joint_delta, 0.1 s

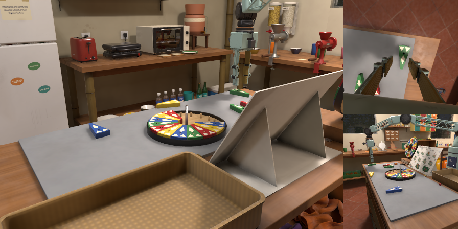R joints 30 75 37 1 70 -31, 971 -545 96, -1 2 -100, 0 -100 -2, 62. Torso joints 249. Base. Camera 6 592 431, 76 -55 -34, -59 -81 -1

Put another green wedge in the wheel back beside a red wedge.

R501507496494486502500 B500500500
